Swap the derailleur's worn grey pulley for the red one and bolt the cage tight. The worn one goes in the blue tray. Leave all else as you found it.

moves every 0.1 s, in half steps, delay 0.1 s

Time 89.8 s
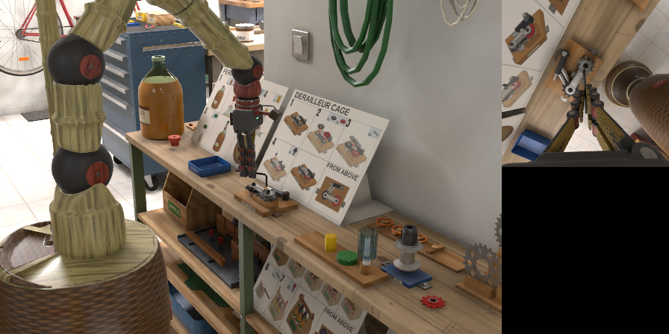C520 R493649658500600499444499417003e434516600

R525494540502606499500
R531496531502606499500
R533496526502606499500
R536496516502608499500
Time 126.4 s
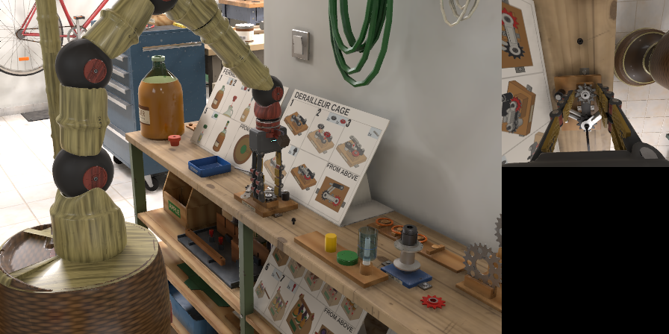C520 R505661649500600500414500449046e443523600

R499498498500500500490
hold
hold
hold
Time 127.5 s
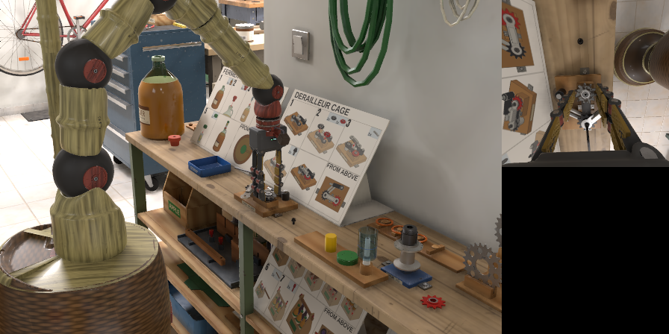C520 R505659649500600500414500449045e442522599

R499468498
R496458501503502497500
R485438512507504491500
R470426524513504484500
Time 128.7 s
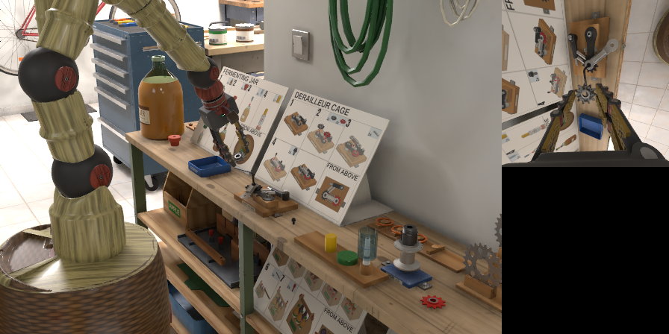C520 R480641675528589537424544452045e413513584

R436498592508490505500
R444498597507492506500
R455498602502494510500
R464500603494498513500
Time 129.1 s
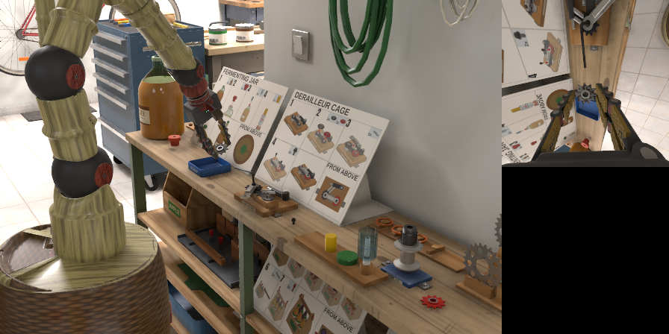C520 R468641693523588542425544450045e415515593

R468500604481500518500
R470500603469500520500
R471504600460502524500
R474512595457504522500
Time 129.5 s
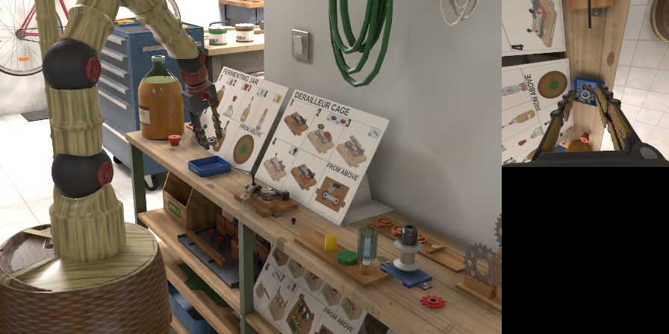C520 R462641714512595527421526444045e421522616

R477530581462506518500
R481550563468506512500
R487554535481506507500
R494544513
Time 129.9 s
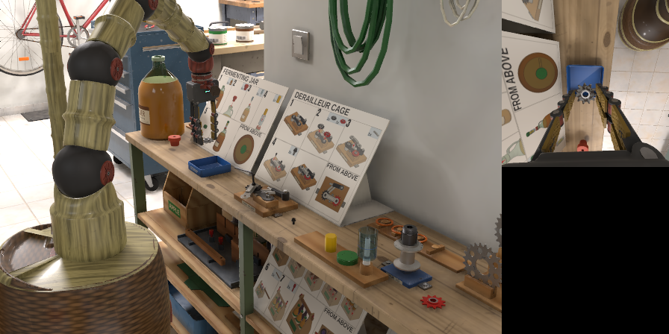C520 R457649730500600501418501443045e427537639

R499522498
hold
Re500530504
Re500530506
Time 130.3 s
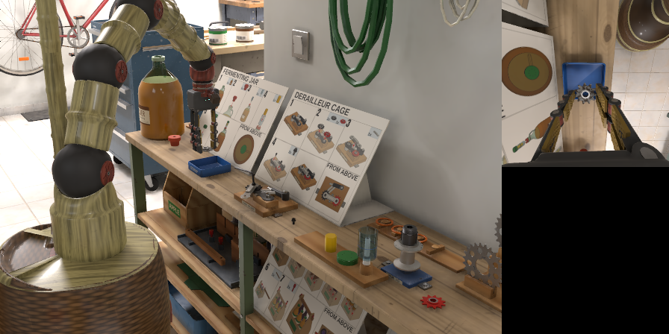C520 R457654730500600500417500444045e427538640

Re500528506
Re500524506
Re500524506
Re500524506
Re500524506
Re500524506
Re500524506
R500500496
R505510490
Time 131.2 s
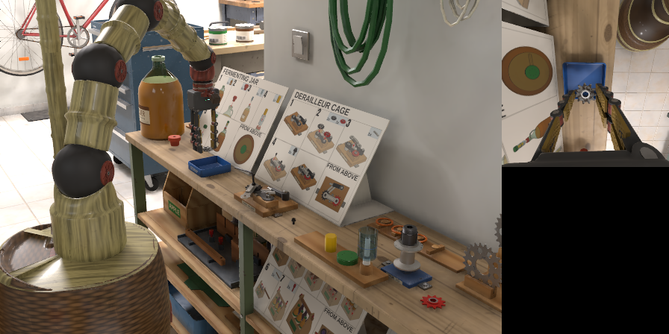C520 R457654731500600500417500444045e427538640

R508522486500502500500
R511534483
R509540484
R507542489
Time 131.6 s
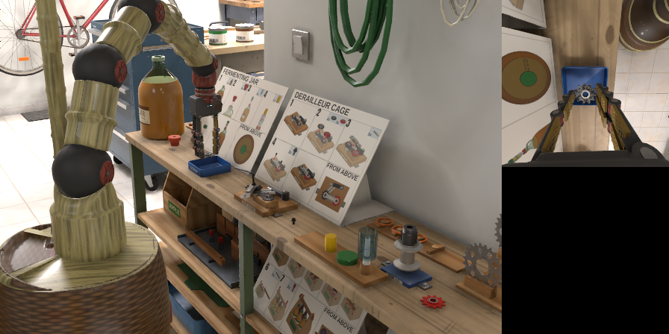C520 R459661728500600500417500445045e429540641

R500536496
R499530498
R497520497
R499510496
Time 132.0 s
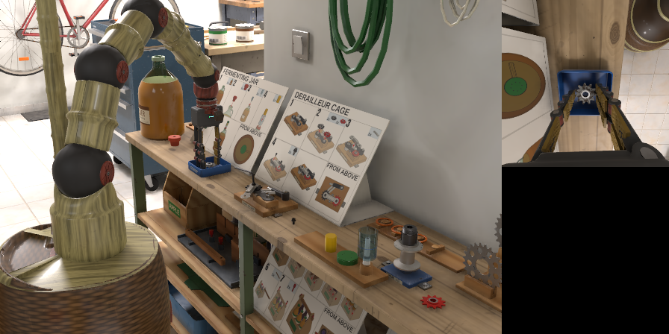C520 R459668728500600500417500445045e429543643

hold
R499496498
hold
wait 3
R499498498
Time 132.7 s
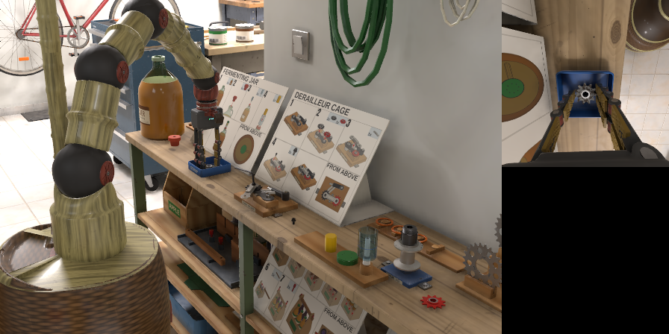C520 R459668728500600500417500445045e430543643

R499500498
hold
R497500499
R497500499
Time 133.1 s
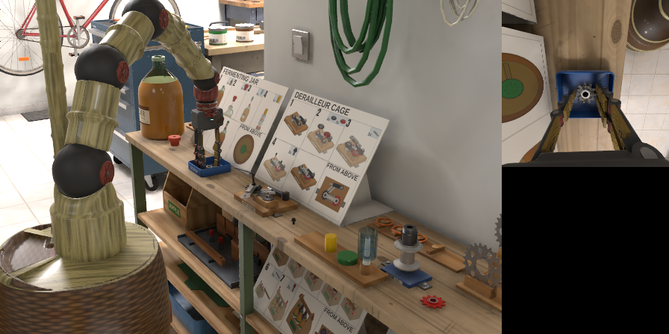C520 R460669728500600500416500445045e430544643

hold
R499500496
R499502496
R499496498
hold
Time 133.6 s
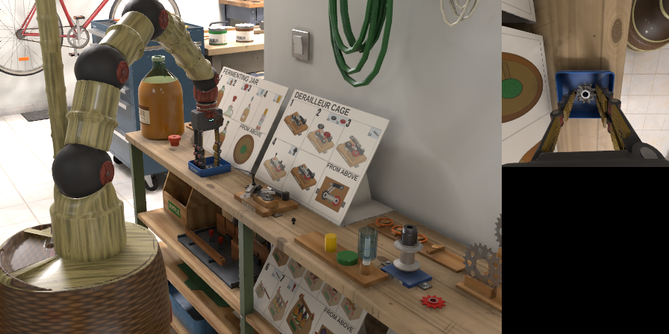C520 R459669728500600500417500445045e430544643

hold
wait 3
R499496496500500500511
hold
hold
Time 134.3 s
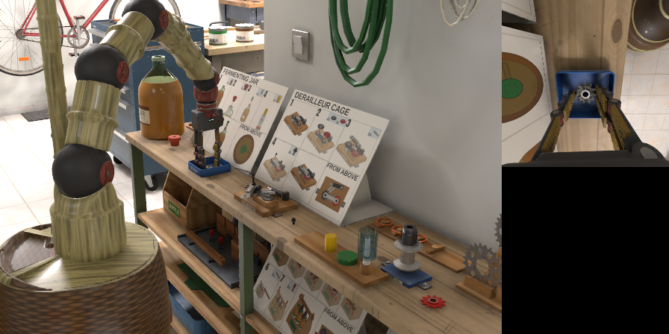C520 R460669728500600500417500445045e430544643

hold
hold
hold
hold
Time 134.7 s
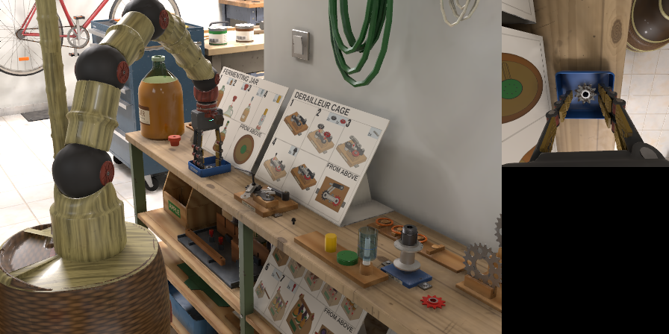C520 R460669728500600500417500445056e430544643

R497484499
R497466499
R499434498500498500500
R499408496502492499500
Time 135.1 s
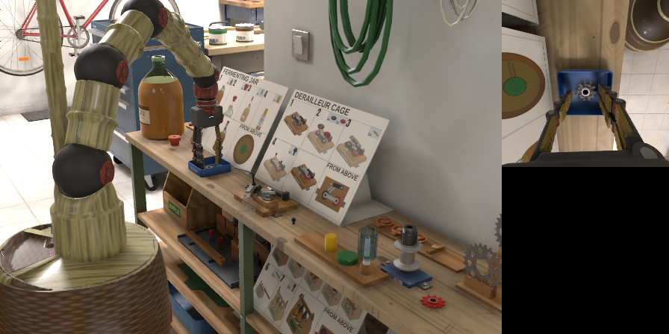C520 R459664728500600500417500445056e429541642

R501388497506488498500
R500380496509486495500
R508384486512486493500
R517390470516488492500
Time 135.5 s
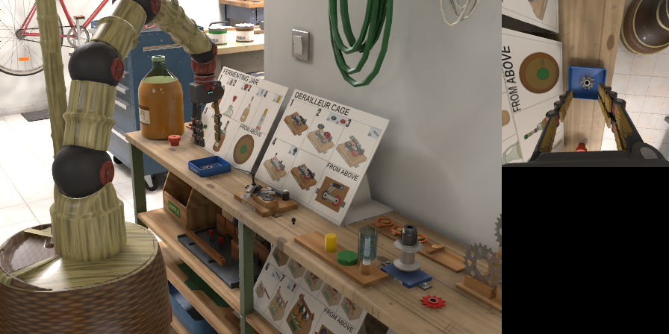C520 R460641727503600506422506437056e426530631

R532410448520492490500
R545436426523496487500
R556466409524498485500
R560482403522500483500
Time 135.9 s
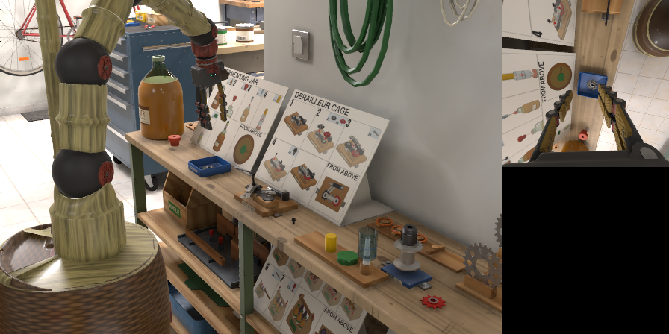C520 R469628714510597522426522437056e422519610

R562490402520502484500
R562494402519504482500
R563496400518506480500
R560496399516506479500
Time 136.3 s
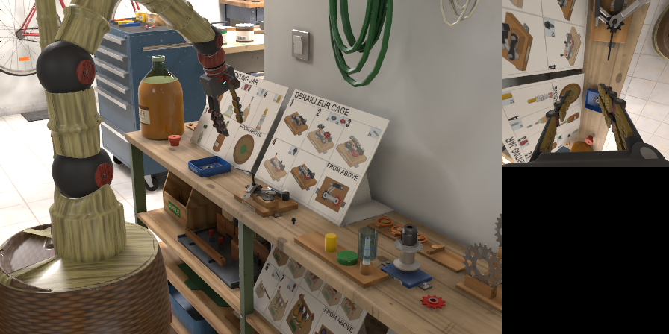C520 R482627695522591535428540443056e418514592

R562496398512508481500
R563496400510510481503
R565496399504510483500
R563496400501510485500
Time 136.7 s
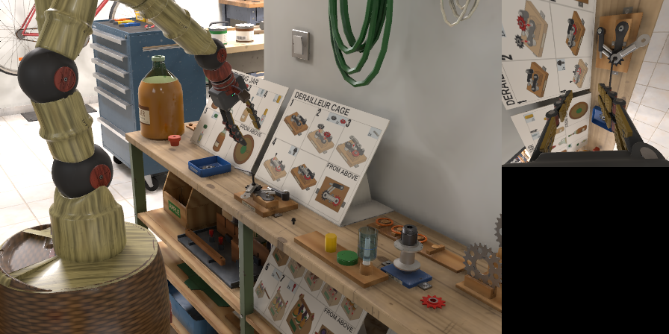C520 R495627675535584541431553450056e413513579

R564496397497512486500
R564498395496512489500
R564496395493514492500
R564498395491514493500
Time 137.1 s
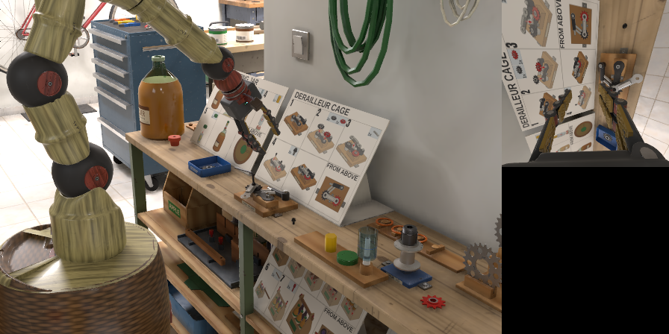C520 R507627655544582537432557455059e410512574

R566498396489514493500
R565498395489514493500
R565496395490514495500
R564496395490514495500
